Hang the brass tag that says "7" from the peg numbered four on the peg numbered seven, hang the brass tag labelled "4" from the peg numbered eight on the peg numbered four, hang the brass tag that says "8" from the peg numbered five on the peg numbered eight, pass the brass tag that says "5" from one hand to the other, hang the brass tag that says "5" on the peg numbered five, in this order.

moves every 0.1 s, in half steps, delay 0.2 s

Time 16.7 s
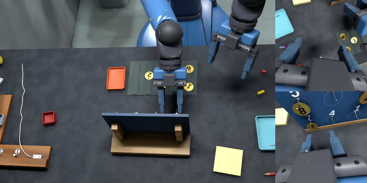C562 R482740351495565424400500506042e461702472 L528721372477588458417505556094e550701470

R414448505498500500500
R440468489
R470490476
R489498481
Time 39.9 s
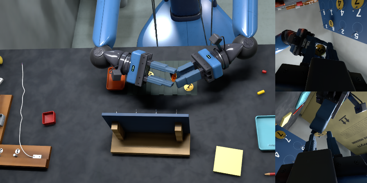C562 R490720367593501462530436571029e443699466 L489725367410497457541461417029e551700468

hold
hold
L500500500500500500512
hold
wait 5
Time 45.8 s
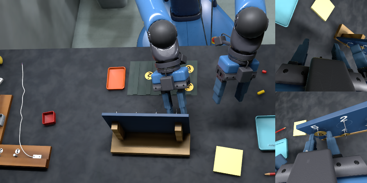C562 R491729341511563423403524506029e463696463 L526728351477584451409463479060e549693458

hold
R500500500500500500513
hold
hold
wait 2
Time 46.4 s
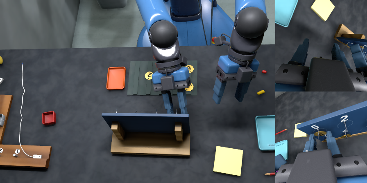C562 R491729341511562423403524506029e463696463 L526728351477584451409463479060e549693458

hold
hold
hold
R501498520
R502496542500500500538
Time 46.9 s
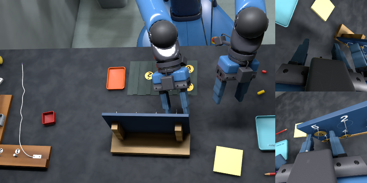C562 R491729341511562423403524506042e463696463 L526728351477584451409463479060e549693458

R503488562504500499500
R505476574510500499500
R506462584518500499500
R506454584520500499500
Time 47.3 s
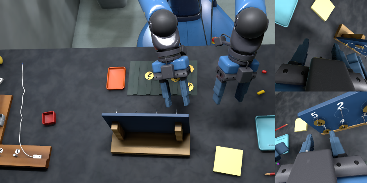C562 R492726353511565425403524507056e461702472 L526728351477584451409463479060e549693458

R506460568518500499500
R505472546514500500500
R501486524
hold
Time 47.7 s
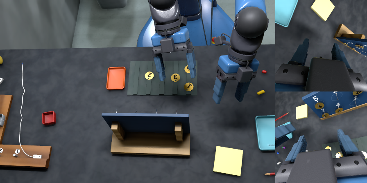C562 R493718368511574434403523510080e461704477 L526728351477584451409463479060e549693458

hold
hold
hold
hold
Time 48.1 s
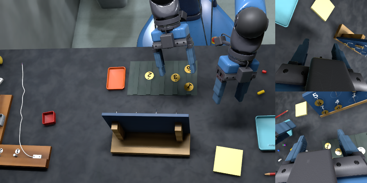C562 R493718369511575434403523510080e461704477 L526728351477584451409463479060e549693458

hold
hold
hold
hold
